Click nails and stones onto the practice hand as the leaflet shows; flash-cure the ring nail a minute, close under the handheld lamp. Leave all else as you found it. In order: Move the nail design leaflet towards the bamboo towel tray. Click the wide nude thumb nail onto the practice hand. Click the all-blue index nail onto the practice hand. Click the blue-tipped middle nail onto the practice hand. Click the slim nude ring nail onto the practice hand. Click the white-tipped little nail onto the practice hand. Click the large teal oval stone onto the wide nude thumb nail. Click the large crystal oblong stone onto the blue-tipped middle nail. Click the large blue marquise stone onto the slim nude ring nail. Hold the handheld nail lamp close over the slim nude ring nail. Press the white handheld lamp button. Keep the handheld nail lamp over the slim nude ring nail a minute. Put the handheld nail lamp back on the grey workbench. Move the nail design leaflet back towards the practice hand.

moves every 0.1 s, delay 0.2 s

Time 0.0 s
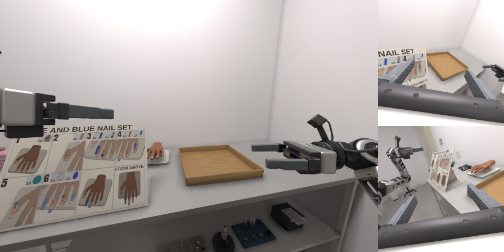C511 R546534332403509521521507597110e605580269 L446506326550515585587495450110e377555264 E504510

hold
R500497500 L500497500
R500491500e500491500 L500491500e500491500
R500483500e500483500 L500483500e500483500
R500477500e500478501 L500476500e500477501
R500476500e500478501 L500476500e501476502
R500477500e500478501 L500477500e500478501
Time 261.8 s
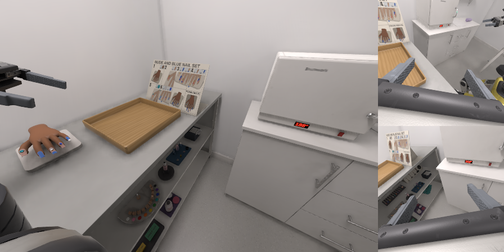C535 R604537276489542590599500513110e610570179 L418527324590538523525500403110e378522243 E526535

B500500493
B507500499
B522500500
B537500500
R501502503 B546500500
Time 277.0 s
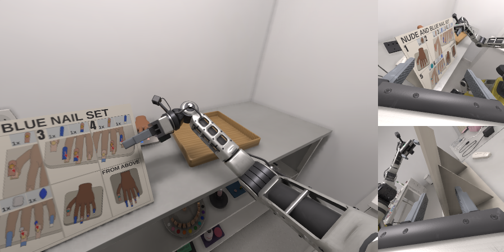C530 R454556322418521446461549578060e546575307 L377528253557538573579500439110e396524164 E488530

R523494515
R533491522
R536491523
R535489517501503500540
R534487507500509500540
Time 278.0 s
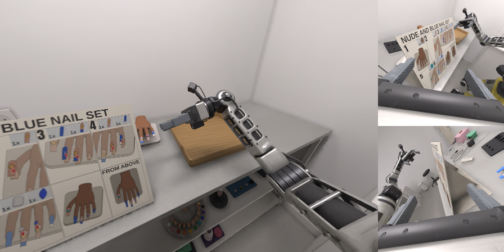C530 R482545330409521466479548585110e573576303 L377528253557538573579500439110e396524164 E488530

R532483490500518500500
R524487492500513500500
R511494496
R502499499499501501500
hold
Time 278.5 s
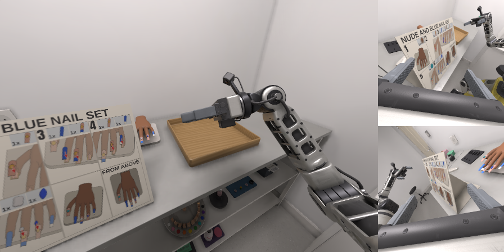C530 R497537325403522494506548588110e590576295 L377528253557538573579500439110e396524164 E488530

hold
hold
hold
hold
hold
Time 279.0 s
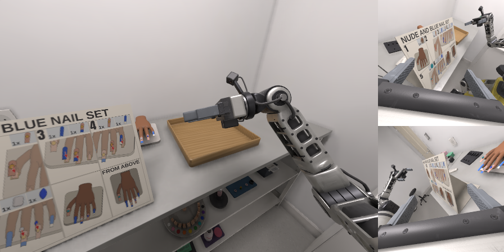C530 R497537325402521494505549587110e590576294 L377528253557538573579500439110e396524164 E488530

hold
hold
hold
hold
hold
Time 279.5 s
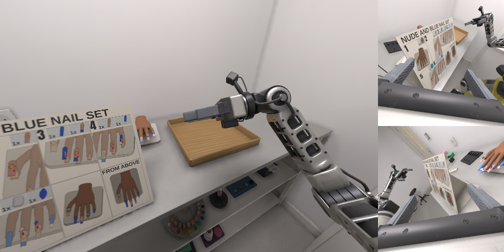C530 R497537325402521494505549587110e590576294 L377528253557538573579500439110e396524164 E488530

done
